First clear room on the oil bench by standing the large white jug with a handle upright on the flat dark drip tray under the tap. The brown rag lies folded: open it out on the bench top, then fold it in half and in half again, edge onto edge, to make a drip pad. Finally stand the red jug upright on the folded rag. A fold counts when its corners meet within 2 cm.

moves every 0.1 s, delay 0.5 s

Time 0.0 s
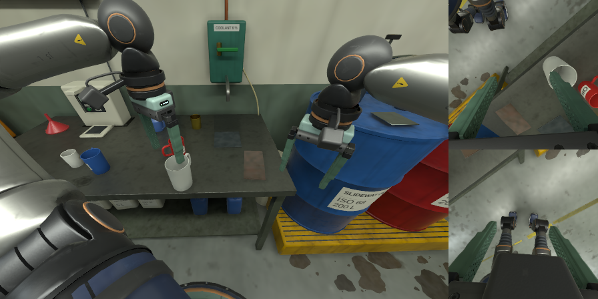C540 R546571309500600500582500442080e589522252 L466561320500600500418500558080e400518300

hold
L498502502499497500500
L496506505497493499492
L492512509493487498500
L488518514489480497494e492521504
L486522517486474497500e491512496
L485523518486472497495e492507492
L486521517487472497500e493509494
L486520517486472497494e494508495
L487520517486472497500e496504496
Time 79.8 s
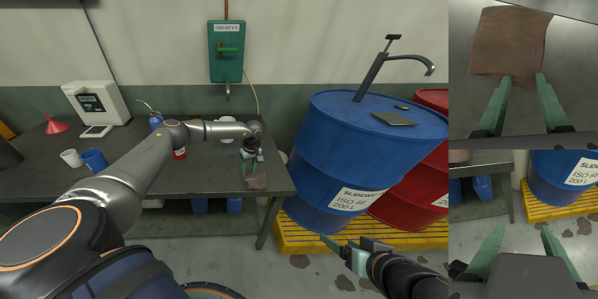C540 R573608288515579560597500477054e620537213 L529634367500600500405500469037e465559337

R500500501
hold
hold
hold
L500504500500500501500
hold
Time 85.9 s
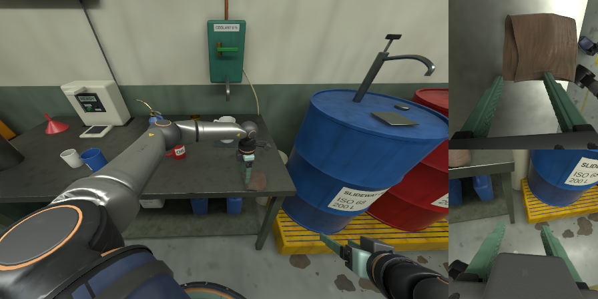C540 R573608288514579560597500477054e620537213 L524634362500600495516495401060e459560337

hold
hold
hold
L499504499
hold
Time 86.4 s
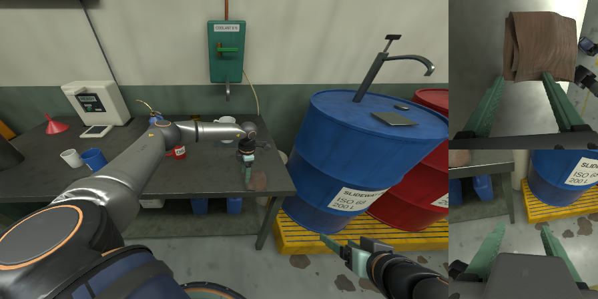C540 R573608288514579560597500477054e620537213 L524634362501600496515495401057e459560337

hold
L499504498499500500496
L500504497
L500503497499500501494
L500503496
L499503496499500500496
L499504496
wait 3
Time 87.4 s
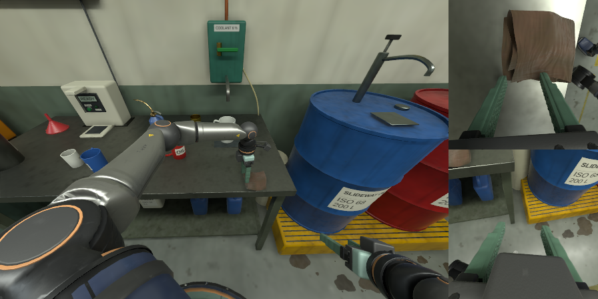C540 R573608288514579560597500477054e620537213 L524634362501600495516495401048e459560337

L499497498
L499491499500501501491
L498487503501508500500
L497487505502516500490
L496492507503522500500
L496497509503525500500
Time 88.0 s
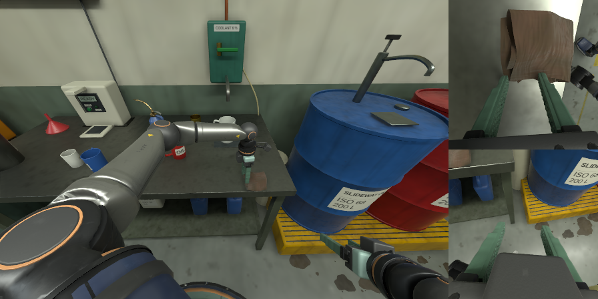C540 R573608288514579560597500477054e620537213 L525634361502600495516495401044e458560337

L496500508503522500482
L497500506502518499500
L498500504501511499500
hold
hold
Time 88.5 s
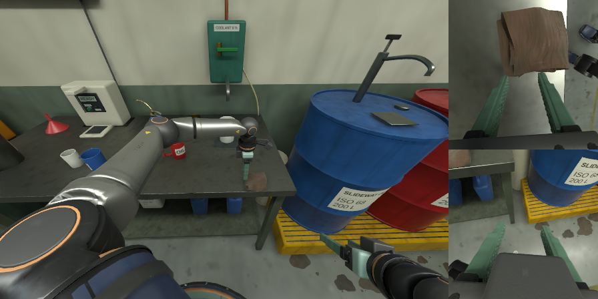C540 R573608288514579560597500477054e620537213 L523629362500600497495497400040e457558337

hold
L500503501500502500494
L499506503500505500488
L499507504500507500500
L500507503500506500500
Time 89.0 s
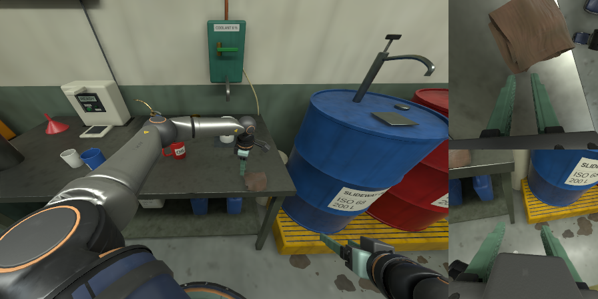C540 R573608288514579560597500477054e620537213 L522629365500600500468500405022e456558337

L500505502501504500500
hold
L500500500500500500500
hold
hold
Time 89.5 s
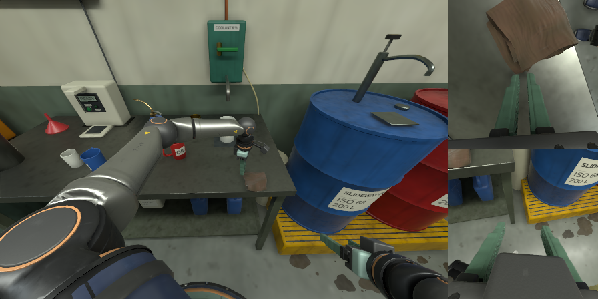C540 R573608288514579560597500477054e620537213 L522631366500600499462500407010e457558337

hold
L500504499
L500508499
L500508499
L501506499
L501505499
hold
